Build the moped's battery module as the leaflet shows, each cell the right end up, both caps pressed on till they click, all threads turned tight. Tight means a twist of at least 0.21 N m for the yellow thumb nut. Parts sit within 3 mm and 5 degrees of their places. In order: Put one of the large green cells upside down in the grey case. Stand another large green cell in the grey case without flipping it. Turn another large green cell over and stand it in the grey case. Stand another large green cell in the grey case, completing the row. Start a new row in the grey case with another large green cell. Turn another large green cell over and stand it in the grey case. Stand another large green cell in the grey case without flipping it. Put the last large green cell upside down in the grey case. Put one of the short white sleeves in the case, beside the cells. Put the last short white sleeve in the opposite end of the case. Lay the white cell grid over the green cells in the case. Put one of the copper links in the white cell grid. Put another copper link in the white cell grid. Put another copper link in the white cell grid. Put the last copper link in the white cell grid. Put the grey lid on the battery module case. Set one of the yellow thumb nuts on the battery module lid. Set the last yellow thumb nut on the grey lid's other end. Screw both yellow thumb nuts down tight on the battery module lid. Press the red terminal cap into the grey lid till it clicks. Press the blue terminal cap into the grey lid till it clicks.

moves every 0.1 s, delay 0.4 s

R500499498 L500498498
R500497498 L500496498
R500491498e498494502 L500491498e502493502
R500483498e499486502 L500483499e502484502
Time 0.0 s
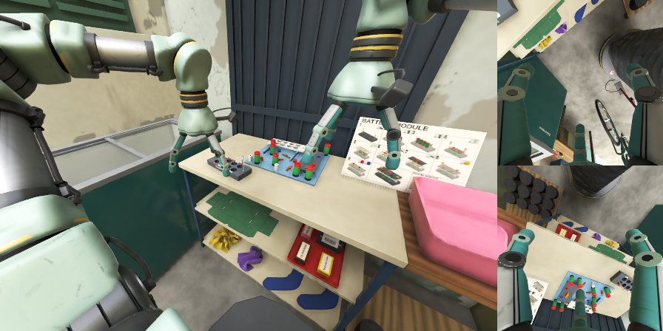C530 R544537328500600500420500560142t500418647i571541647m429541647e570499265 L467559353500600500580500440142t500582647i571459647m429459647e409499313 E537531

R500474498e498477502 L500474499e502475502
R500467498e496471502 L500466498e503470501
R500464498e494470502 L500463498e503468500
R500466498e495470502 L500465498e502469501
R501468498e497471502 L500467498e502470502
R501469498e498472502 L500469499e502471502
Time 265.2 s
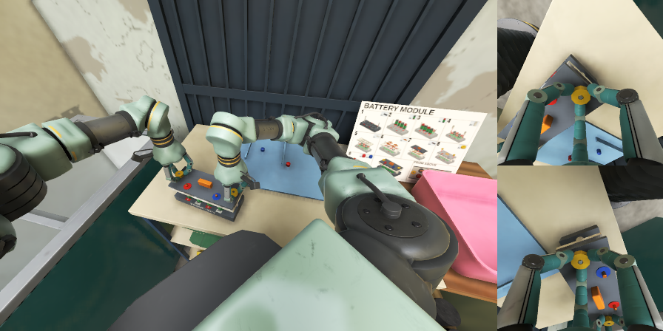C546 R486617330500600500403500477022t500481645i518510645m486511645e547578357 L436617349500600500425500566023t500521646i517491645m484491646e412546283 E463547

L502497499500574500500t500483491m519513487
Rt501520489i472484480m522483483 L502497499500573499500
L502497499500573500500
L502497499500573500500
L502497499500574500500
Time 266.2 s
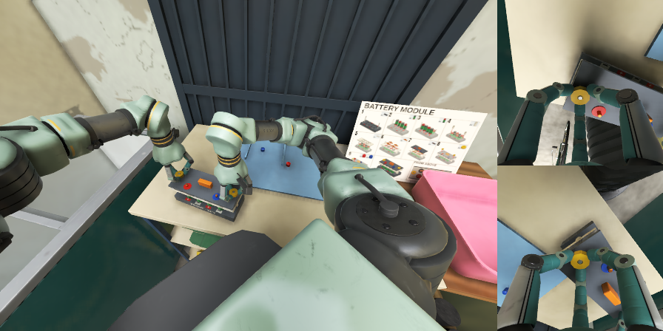C547 R486617330500600500400500496022t500480645i518510645m485510644e547579356 L436617349500600500590500543023t500520645i517490646m483490646e413543284 E463547

Rt501520490 L502497498500573499500
Rt501520490 L502497498500573500500
Rt501520489 L502497498500562500500t500484492i482514488m520514487
Rt501521489 L502497498500541500500
Rt501520489
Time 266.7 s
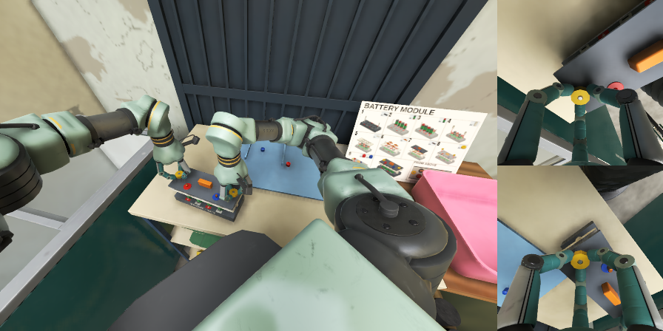C547 R486617330500600500400500495022t500480645i518510645m485510644e547579356 L436617349499600499590500457023t500520645i517490646m483490646e414542284 E463547

Rt501520489i472484480
Rt501521489
Rt501520489
Rt501516493i478487487m517487489 Lt500487494i487511492m517510491
R501500499500498500500t500505498i492495497m506495497 L501497498500498500500t500496498i495504497m506503497
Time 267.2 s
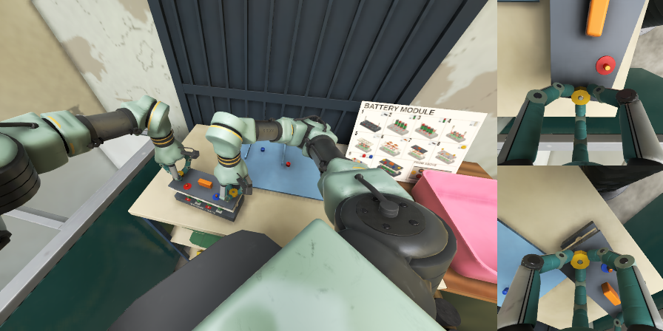C547 R486617330500600500400500495022t500480645i517510645m485509644e547579356 L436617349500600500528500404023t500520645i516490645m482491646e414541284 E463547

R501499499500495500500t500499500i501500500m499500500 L501497498500495500500t500501500i501500500m499500500
R501499499500486500500t500498500i501501500m499501500 L501497498500486500500t500502500i502499500m498499500
R501500499500476500500t500498500i501501500m498501500 L501498498500476500500t500503500i503499500m498499500
R501500499500458500500t500498500 L500498498500459500500t500503500i503498500
R500499498500443500500t500499500 L500499498500444500500t500501500m499500499
R500498498501431500500i500499499 L499499497500433500500i501499500
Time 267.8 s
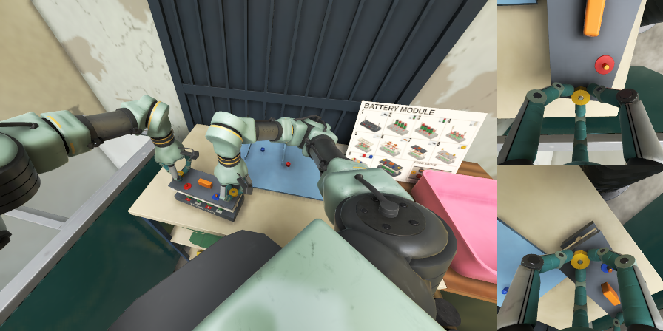C547 R486617330500600500400500494025t500479645i519511645m484510645e547579356 L436617349500600500528500404026t500521646i517490646m481490647e414541284 E463547

R499498498501426500500t500501500m501500499 L499499497500428500500
R500498498501424500500i500498499 L499498498500427500500
R500499498500423500500i500499500 L500498498501426500500t500501500i501499500m499499500
R500499498500423500500m502500500 L500498498501426500500t500502500i502499500
R500499499500423500500 L500499498501426500500t500502501i503499501e498509501
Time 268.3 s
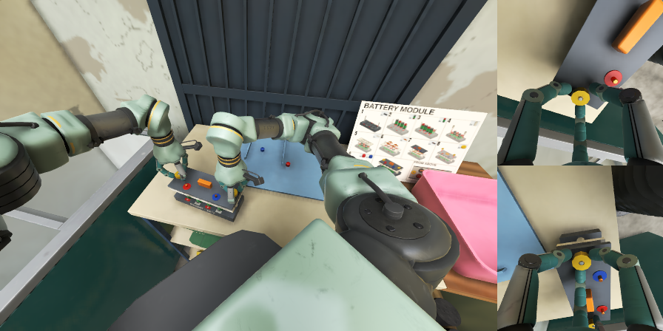C547 R486617329500600500418500442030t500477645i520513645m481511645e548574357 L436617349500600499573500432032t500524646i520488646m478488646e414541284 E463547

R500498499500423500500m503499500 L500499498500426500500t500502501
R500498499500423500500 L500499498500426500500
R500498499500423500500 L500499498500426500500m499499500
R501499498500423500500m504500499 L500499498500426500500
R501499498500423500500m505501498 L500499498500426500500
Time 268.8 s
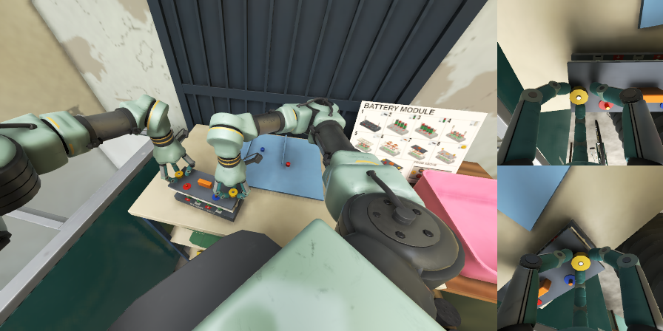C547 R486617329500600500508500400029t500478645i520511645m480511645e549565359 L436617349500600500597500524035t500526646i522487646m477487646e413542283 E463547

R501499499500423500500 L500498498500426500500
R501498499500423500500m506502498 L500498498500426501500
R500498500500423500500 L500499498500426501500
R500498499500422500500 L500499498500427501500
R499499499500422500500 L500499498501427500500
